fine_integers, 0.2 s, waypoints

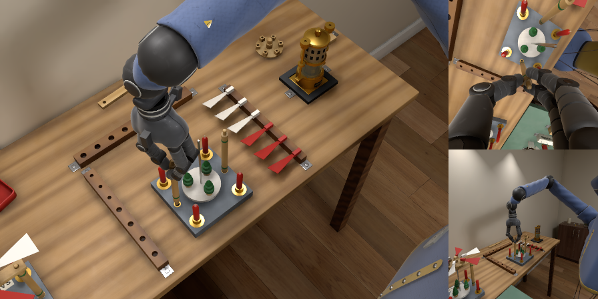R 648 138 1039, -7 -1 -100, -97 -22 7, 0, tips 0 -10 177, 15 14 179, -15 11 178. Base. Camera 193 506 1972, 35 -42 -84, -76 -64 0
64803,13792,103870,24159,-19250,-675,26,0,-1028,17664,1517,1355,17862,-1517,1142,17815,0,0,0

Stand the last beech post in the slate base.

64860,13751,103664,24162,-19258,-670,24,0,-662,17559,1517,969,17740,-1517,895,17726,1,-4,0
